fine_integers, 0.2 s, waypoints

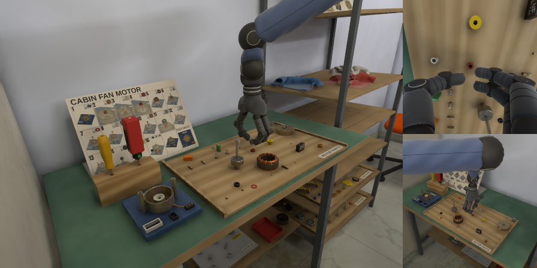R 786 -331 56, 0 0 -100, -100 -3 0, 16, tips 0 -20 159, 15 18 160, -15 18 160. Base. Camera 193 267 445, 78 -50 -39, -56 -82 -7
78629,-33116,5624,-22576,21841,100,1624,0,-2044,15856,1517,1830,15997,-1517,1829,15987,0,0,0

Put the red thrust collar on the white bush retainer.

78629,-33116,4824,-22570,21738,-116,1620,0,-2006,15815,1517,1817,16033,-1517,1822,16023,30,-1,-1
